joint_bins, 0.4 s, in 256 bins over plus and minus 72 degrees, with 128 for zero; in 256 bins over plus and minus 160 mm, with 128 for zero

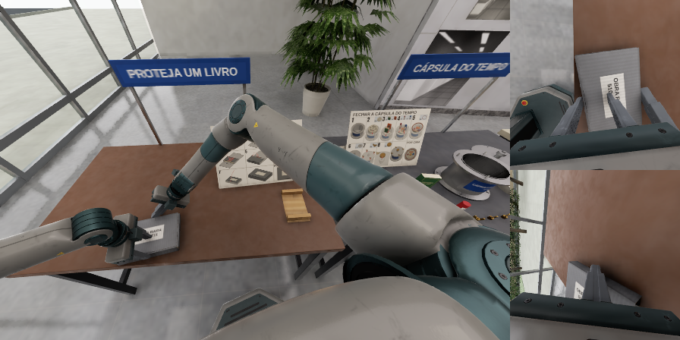R joints 90 -8 -140 76 -136 -5 -34, 598 245 29, 8 70 -71, -7 -70 -71, 0. L joints 70 56 -98 128 -124 75 161, 469 268 40, 15 -1 -99, 98 -11 15, 59. Torso joints 766. Base. Camera 129 -26 690, 63 -24 -74, -36 -93 0

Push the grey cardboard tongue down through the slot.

121 144 139 135 121 129 116 0 135 127 126 123 145 131 121 117 127 128 128 128
